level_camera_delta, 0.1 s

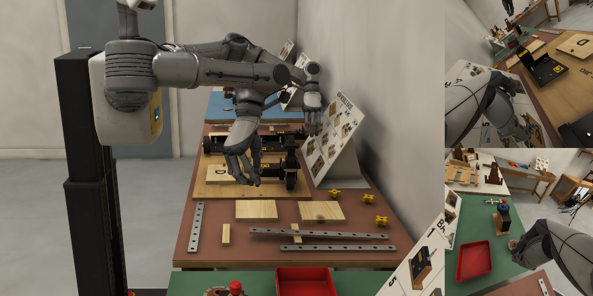R 67 435 1033, 28 96 -5, -65 15 -75, 0, tips 18 45 134, 26 55 136, 6 56 134, -11 55 131. L 324 550 1800, -3 100 0, 3 0 100, 82, tips 11 -2 133, 25 -100 135, 6 -100 135, -11 -100 131. Base. Camera 1508, -1 33 95, 100 2 0

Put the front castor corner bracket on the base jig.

R500501498t500501499i499498499r500499500 L500499498500500500500t500501500i500500500m500500500r500500500 B500507500
